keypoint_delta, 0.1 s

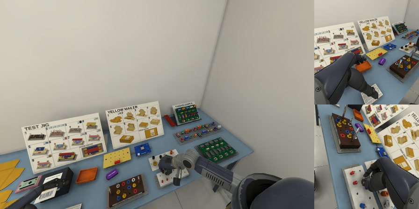R 46 676 319, 0 100 0, -89 0 46, 0, tips 15 35 124, 16 56 125, 6 44 72, -10 40 64, -21 39 58. L -415 567 161, 53 83 19, 6 19 -98, 96, tips 15 12 123, 21 -106 124, 4 -106 125, -13 -107 122, -28 -104 102. Base. Camera 714, 0 53 85, 100 0 0

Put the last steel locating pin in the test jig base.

R500500500504500498496500502t501509498i501494498m500500497r500500497l501500499 L500500500
